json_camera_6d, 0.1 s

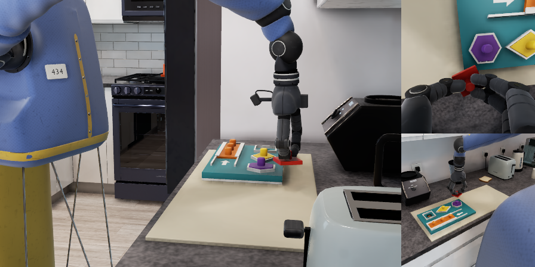R 211 56 1228, 5 97 24, 32 -24 92, 8, tips 0 -16 158, 15 13 159, -15 16 160. Camera 370, 0 -98 -19
{"arm": {"position": [0.211, 0.056, 1.228], "rotation": [-0.947, -0.028, 0.321, 0.318, -0.239, 0.918], "gripper": 0.008, "thumb": [0.000, -0.016, 0.158], "index": [0.015, 0.013, 0.159], "middle": [-0.015, 0.016, 0.160]}}

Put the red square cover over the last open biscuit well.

{"arm": {"position": [0.207, 0.036, 1.277], "rotation": [-0.911, -0.038, 0.410, 0.407, -0.236, 0.883], "gripper": 0.000, "thumb": [0.000, -0.012, 0.156], "index": [0.015, 0.012, 0.158], "middle": [-0.015, 0.011, 0.158]}}
